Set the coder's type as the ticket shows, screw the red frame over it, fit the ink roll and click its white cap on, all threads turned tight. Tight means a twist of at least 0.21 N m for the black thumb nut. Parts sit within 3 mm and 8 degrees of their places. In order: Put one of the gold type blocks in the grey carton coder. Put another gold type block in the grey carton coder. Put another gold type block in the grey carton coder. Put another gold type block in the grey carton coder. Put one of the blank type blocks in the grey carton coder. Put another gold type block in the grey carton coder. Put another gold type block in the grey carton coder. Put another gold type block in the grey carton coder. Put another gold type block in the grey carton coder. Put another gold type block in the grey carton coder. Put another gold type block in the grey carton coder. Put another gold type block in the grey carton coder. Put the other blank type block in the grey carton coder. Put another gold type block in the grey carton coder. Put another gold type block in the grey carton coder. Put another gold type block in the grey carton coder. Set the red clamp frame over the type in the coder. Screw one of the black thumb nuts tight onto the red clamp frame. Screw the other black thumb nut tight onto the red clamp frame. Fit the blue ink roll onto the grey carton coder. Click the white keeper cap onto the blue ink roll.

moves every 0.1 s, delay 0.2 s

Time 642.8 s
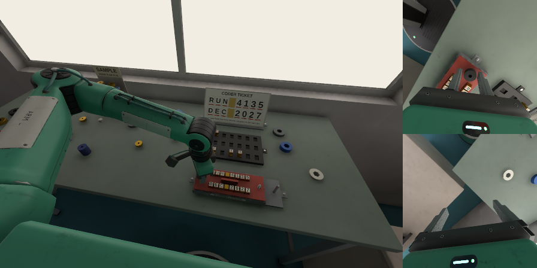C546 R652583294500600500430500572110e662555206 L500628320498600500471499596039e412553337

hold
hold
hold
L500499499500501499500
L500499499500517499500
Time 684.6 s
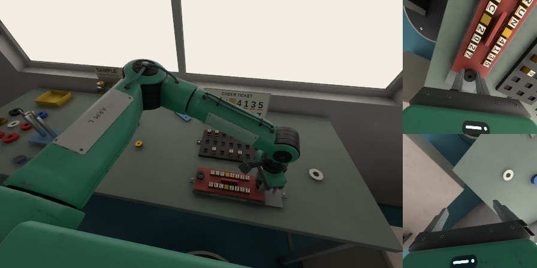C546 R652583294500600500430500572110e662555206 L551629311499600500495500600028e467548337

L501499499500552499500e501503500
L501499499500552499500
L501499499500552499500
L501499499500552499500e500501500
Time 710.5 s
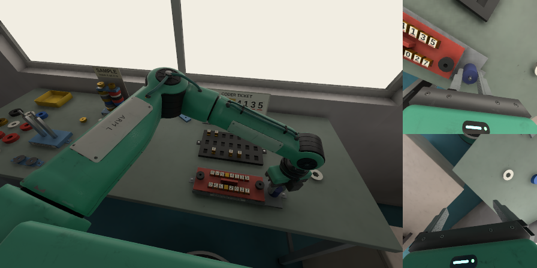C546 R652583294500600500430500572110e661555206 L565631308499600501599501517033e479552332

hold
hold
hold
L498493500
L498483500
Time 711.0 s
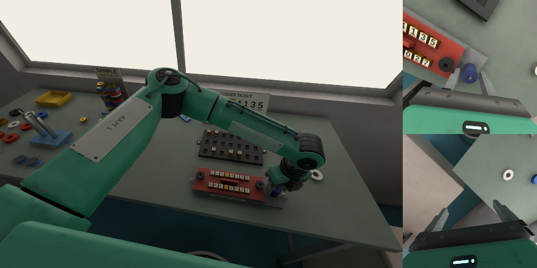C546 R652583294500600500430500572110e661555206 L565631308499600501599501517048e479552332

L495472501
L489465504e487478503
L479468510501495500500
L469476514500486500500
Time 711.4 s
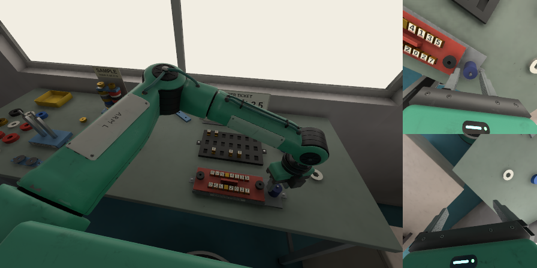C546 R652583294500600500430500572110e661555206 L564625308499600500599501517048e477548333

L460486519500481500500
L452494523500479500500e454493510
L449499524500479500500e450493508
L448500524500479501500e451494505
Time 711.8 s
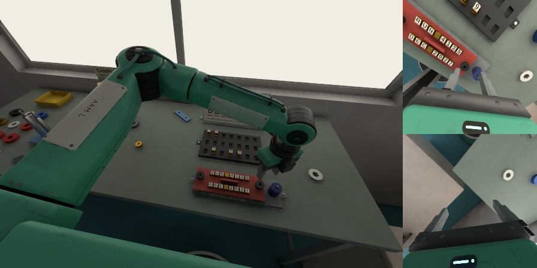C546 R652584294500600500430500572110e661555206 L552614315499600501594501534048e464541336

L448500524500480501500e448498503
L448500524500480500500e447499500
L449499524500480500500e448499497
L449499524500479501500e451498494
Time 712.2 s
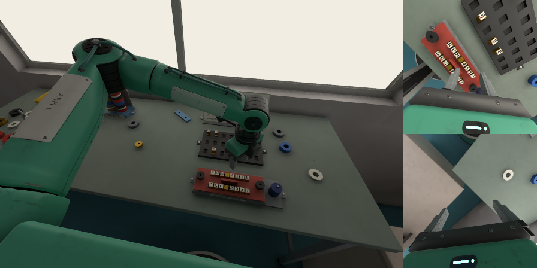C546 R652584294500600500430500572110e661555206 L529614326499600501579500562048e441538339

L449500524500479501500e452498491
L449499525500480500500e451499488
L448499525500480500500e453502486
L448500524500480500500e455502484
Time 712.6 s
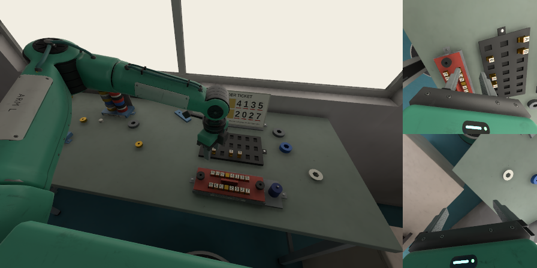C546 R652584294500600500430500572110e662555205 L507614337499600500555500583048e418537336

L449500524500480500500
L449499525500479501500
L449499525500479501500
L449500525501480500500e467504480
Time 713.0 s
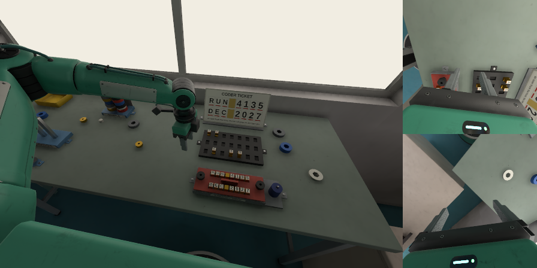C546 R652583294500600500430500572110e662555205 L485614348499600500527501596048e397538329

L449500525501480500500e471501480
L449499524500479500500
L448499524500479500497
L448500525501480501500
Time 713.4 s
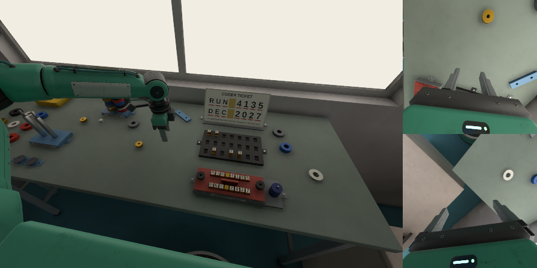C546 R653584294500600500430500572110e662555205 L465614358499600500500500600048e381540320

L449500525501480501500e483504485
L449499525500480500500e485503486
L450499525500480500500e488503488
L449500525501479500500e491504491
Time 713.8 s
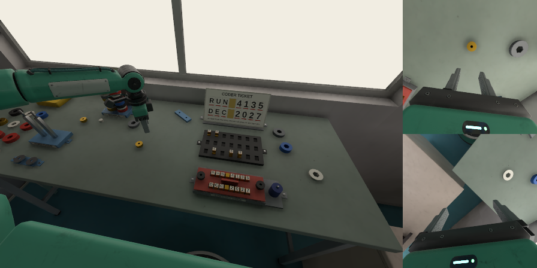C546 R653583294500600500430500572110e662555205 L440615370499600500464500593045e371542311

L449500525501479501500e493504493
L449500524500480501500e496503496
L449500524500480500500e498502498
L449499525501479500500
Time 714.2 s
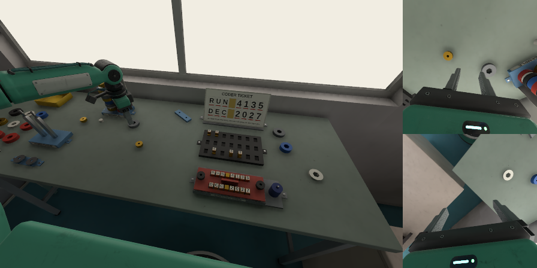C546 R653583294500600500430500572110e662555206 L418614382500600500437500578045e365544306

L449499525501479500500
L449500524501480500500
L452500523501480501500e509502511
L456500522501479501500
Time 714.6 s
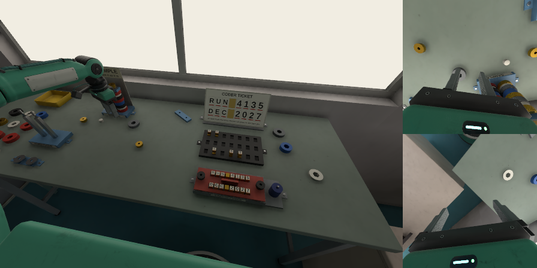C546 R653583294500600500430500572110e662555205 L395615393500600499416501554045e365545306

L464501519501481500500
L473506513500485500500
L480510509500491501500
L485514507
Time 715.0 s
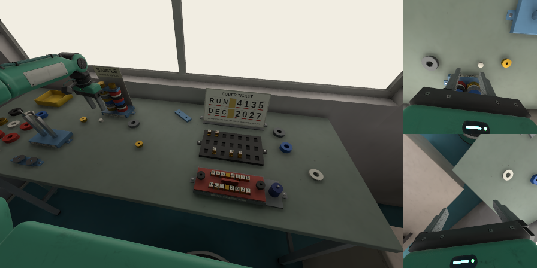C546 R653583294500600500430500572110e662555205 L376615402501600500403501526045e368547310

L489518505
L493521503501500500500
L495521501
L498519500e506507506
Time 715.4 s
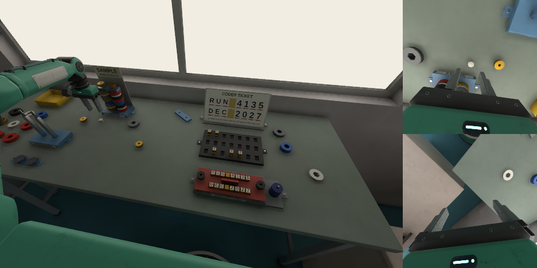C546 R653583294500600500430500572110e662555205 L368621406500600500402500518045e372551314

L500514499
hold
hold
hold
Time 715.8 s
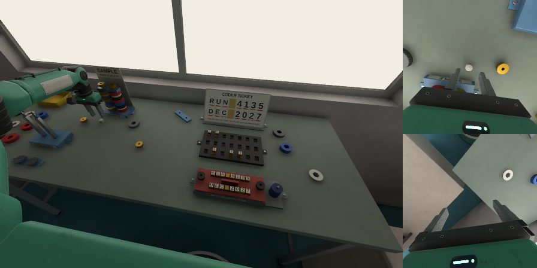C546 R653584294500600500430500572110e662555205 L367630407500600500402500518045e374555315

hold
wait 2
L501499499
hold
L501499499
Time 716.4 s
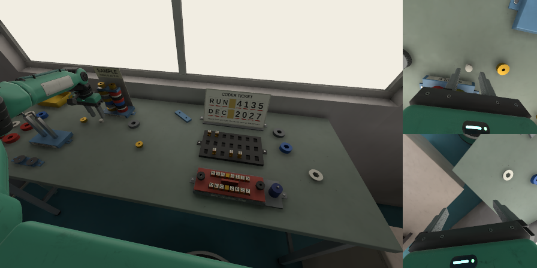C546 R653584294500600500430500572110e662555205 L367631407500600501402500518045e373555315

hold
hold
L500506498500500500495
L500514497499500500491
L500516497
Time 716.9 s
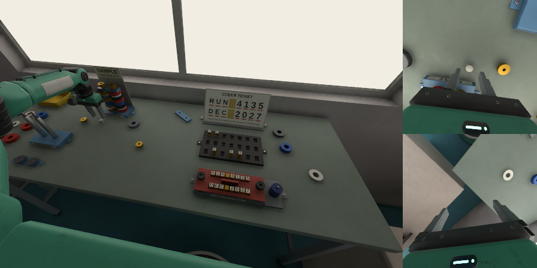C546 R653584294500600500430500572110e662555205 L367631407500600501402500518045e373555315

L501514497
L501507497
hold
hold
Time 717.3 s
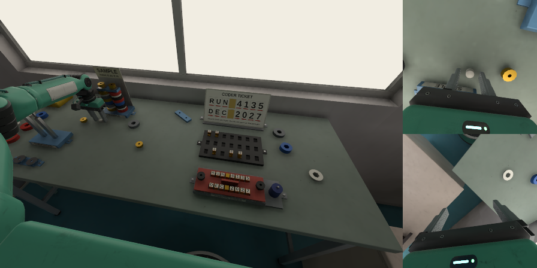C546 R653584294500600500430500572110e662555205 L368638406500600499402500518037e374558316

L500499499500500500475
hold
hold
hold
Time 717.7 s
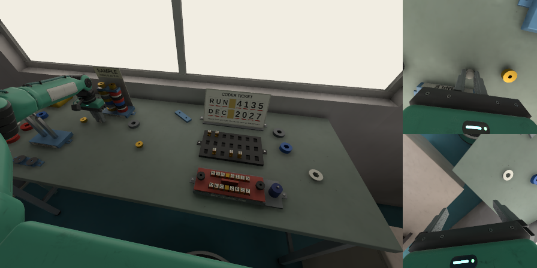C546 R653584294500600500430500572110e662555205 L368638406500600499402500518019e374558316

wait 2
L500486499
L502471498
L508459494e493480493
L517454490e491476490
L528460484e489479487
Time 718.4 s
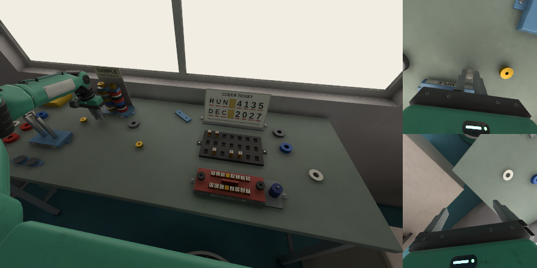C546 R653584294500600500430500572110e662555205 L368634406500600500402500518019e373556315

L538472480e489486486
L545485477500500500500e491489488
L548494475
L549498474
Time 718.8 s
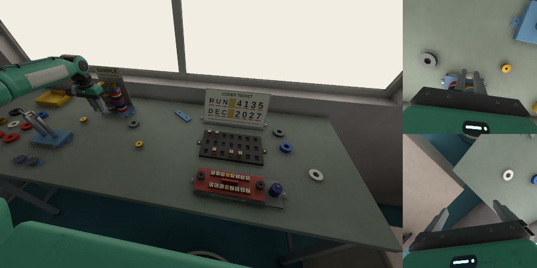C546 R653583294500600500430500572110e662555206 L380615400500600500402500518019e367546309

L549498474500500499500
L550498475e501495500
L549499475e505494505
L549499475e507495507
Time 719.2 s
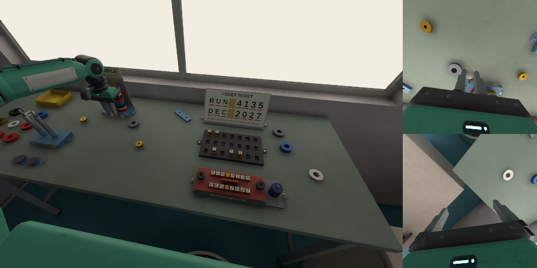C546 R653583294500600500430500572110e662555206 L401613389499600500402499518019e364544305

L550499475e509495509
L549499474
L549499474
L548499474
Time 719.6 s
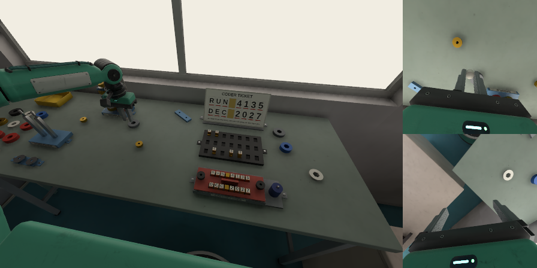C546 R653583294500600500430500572110e662555206 L420613380499600500402499518019e366541307

L548499475e519493517
L548498475e523491519
L548498475e524492519
L548499475e526494520
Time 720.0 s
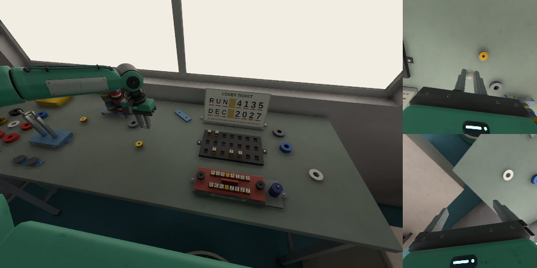C546 R653583294500600500430500572110e662555206 L445613368499600500402499518019e373539313

L548499475e530494521
L548499475e532494521
L548498474e534494520
L547498474e539495520
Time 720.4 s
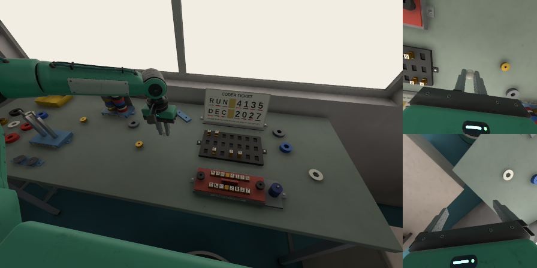C546 R653583294500600500430500572110e662555206 L466613357499600500402499518019e384536321

L547498475e541496519
L548499476e543496518
L547499475e546497516
L547498475e547498514
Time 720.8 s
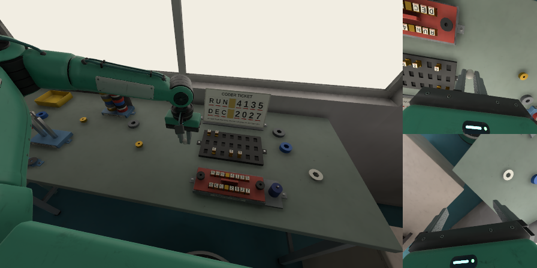C546 R653584294500600500430500572110e662555205 L488612346499600500402498518019e401533330

L547498475e548498511
L548499475e550498509
L548499475e552498506
L547498475
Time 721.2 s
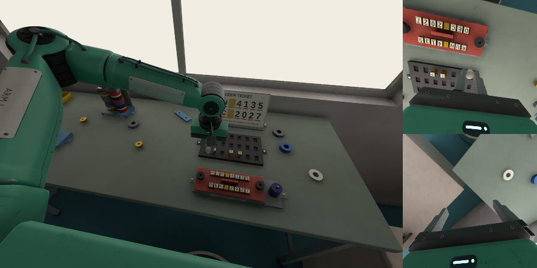C546 R652584294500600500430500572110e662555205 L510612335498600500402498518019e421531336

L547498475
L547498475
L547499476
L547498476e552502492
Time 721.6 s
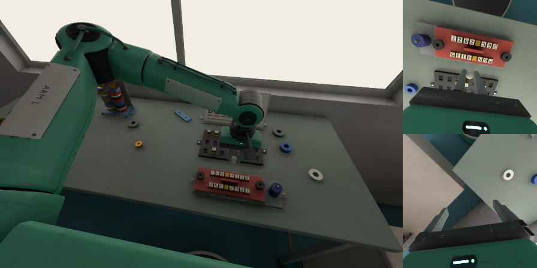C546 R652584294500600500430500572110e662555206 L531612325498600501402498518019e444531337

L546499476e550501489
L540500478
L533503482500500500500
L523509488
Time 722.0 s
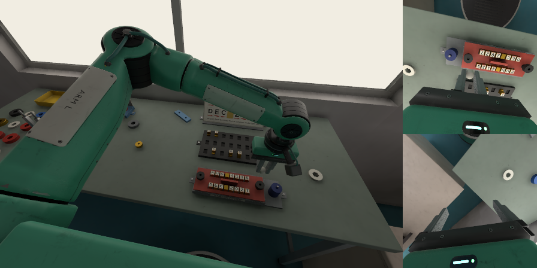C546 R652584294500600500430500572110e661555206 L553612314498600501402498518019e466532334

L515516492
L507519495
L502518497
L499511499
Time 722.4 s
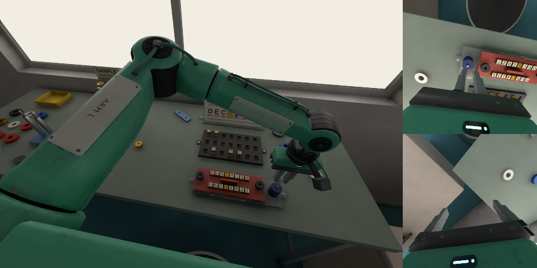C546 R652584294500600500430500572110e661555206 L564616309498600501402498518019e478536330

hold
hold
hold
hold
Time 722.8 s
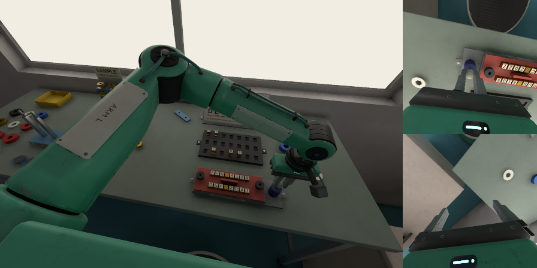C546 R652584294500600500430500572110e661555206 L565621308498600501402498518019e480539330

hold
L498499500
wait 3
L499501499
L500503499500500499500
L500504499e502500499
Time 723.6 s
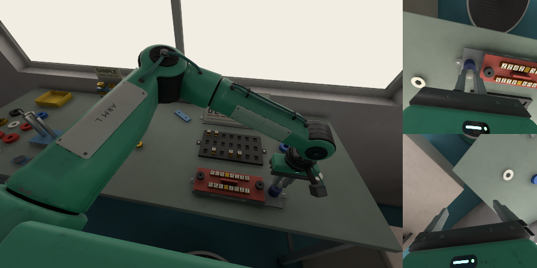C546 R652584294500600500430500572110e661555206 L565621308498600501402498518019e480539331

L499504499e502500499
L499503499
L499504499
L499504499
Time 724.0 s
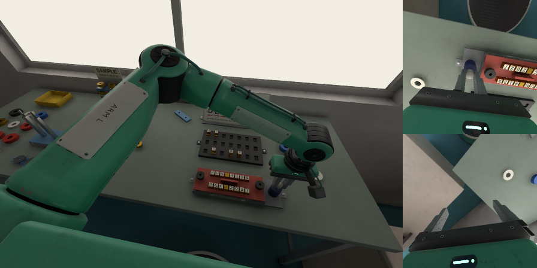C546 R652584294500600500430500572110e661555206 L565623308499600501402499518019e480539330

L499504499
L499503499
L499503499
L499505499
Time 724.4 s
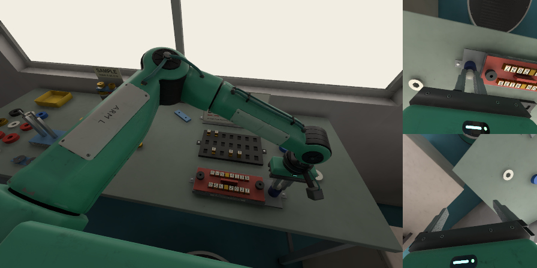C546 R652584294500600500430500572110e661555206 L565625308499600501402499518019e480540330

L499499499
hold
hold
hold
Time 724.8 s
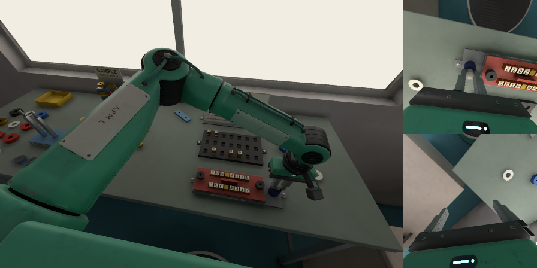C546 R652583294500600500430500572110e662555206 L565625308499600501402499518019e481541331

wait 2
L499502499
L499505499
L499508499
L499511499
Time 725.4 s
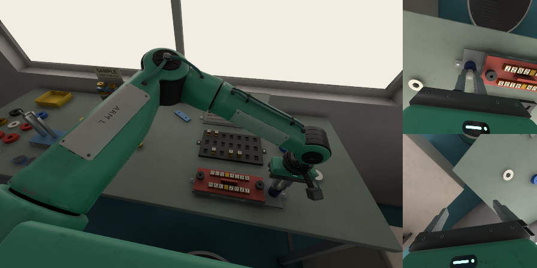C546 R652583294500600500430500572110e661555206 L565625308499600501402499518019e480541331

hold
L499510499
hold
hold
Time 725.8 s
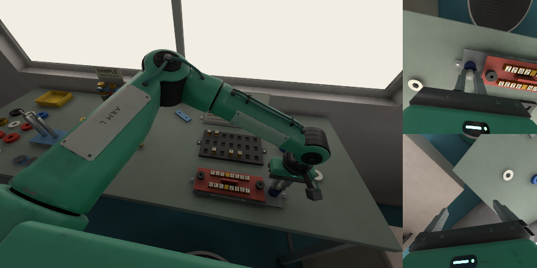C546 R652584295500600500430500572110e662555206 L565626309499600501402499518019e481541331

L499504499
L499500499
L499498499
hold
L499497499
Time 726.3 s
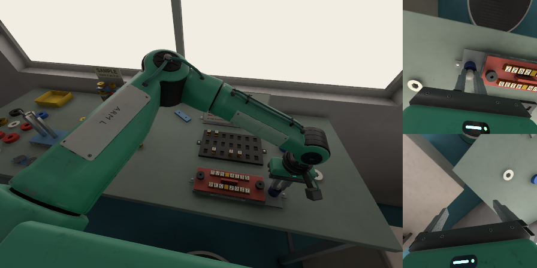C546 R652584294500600500430500572110e661555206 L565626308499600501402499518019e481541331

hold
hold
L499499499
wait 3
L499499499500500500517
hold
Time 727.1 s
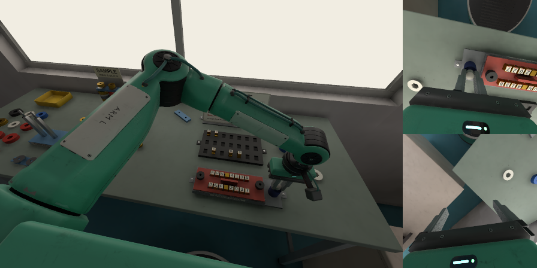C546 R652583294500600500430500572110e661555206 L565626308499600501402499518019e480542331

hold
hold
L498495499
L498483500
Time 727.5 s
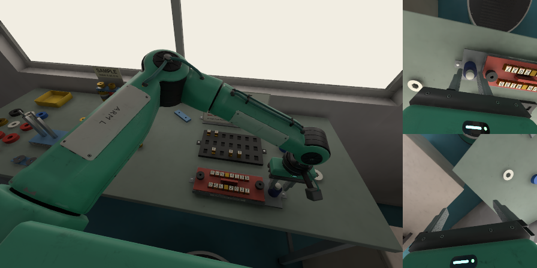C546 R652583294500600500430500572110e661555206 L565626308499600501402499518036e480542331

L496470501
L490460501
L481457501500500500512e479475502
L471460504e470475504
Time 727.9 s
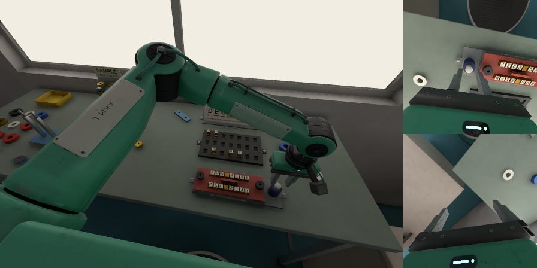C546 R652584294500600500430500572110e661555206 L564617308499600501402499518036e478538331

L464465505500500500520e463479506
L459470506499500500500e459483506
L457474506499500500509e456486505
L457476506e456488503
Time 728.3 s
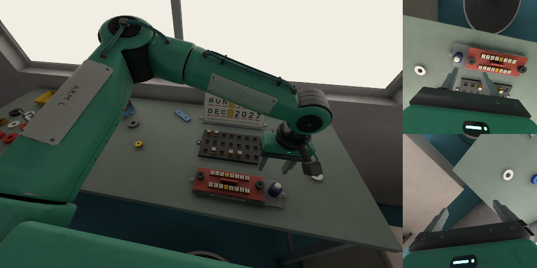C546 R652583294500600500430500572110e661555206 L551600310500600501402500518057e465527333

L461477505500500500504
L469483503
L480489502
L491495501
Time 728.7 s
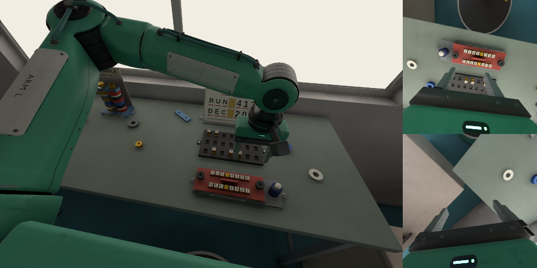C546 R652583294500600500430500572110e662555206 L534590313500600500402500518070e446521334

hold
hold
hold
hold
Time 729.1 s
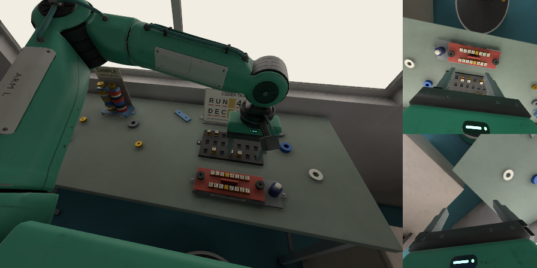C546 R652583294500600500430500572110e661555206 L530588314500600500402500518070e441520334

hold
hold
hold
hold
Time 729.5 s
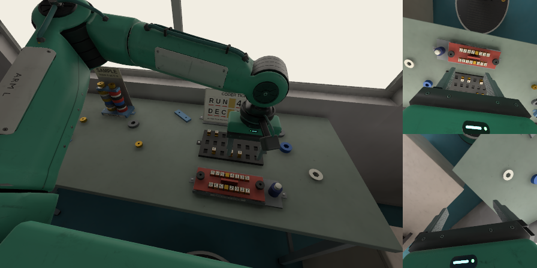C546 R652583294500600500430500572110e662555206 L530588314500600500402500518070e441520334

hold
hold
hold
hold
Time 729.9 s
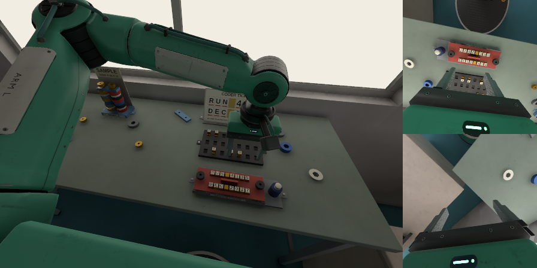C546 R652583294500600500430500572110e662555206 L530588314500600500402500518070e441520334

hold
hold
hold
hold
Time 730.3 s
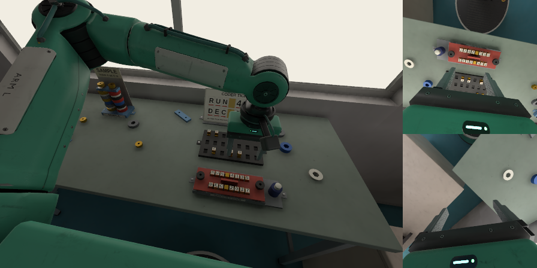C546 R652583294500600500430500572110e662555206 L530588314500600500402500518070e441520334

done
